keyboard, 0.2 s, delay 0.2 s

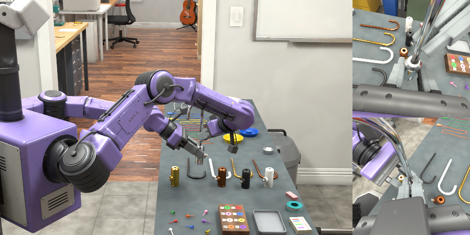R 102 609 1560, -51 59 62, 78 1 63, 8. L 90 672 1571, 81 58 -1, -2 1 -100, 29. Camera 814, 0 33 94, 100 -1 0

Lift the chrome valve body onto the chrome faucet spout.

R> f3 x8 L> x29
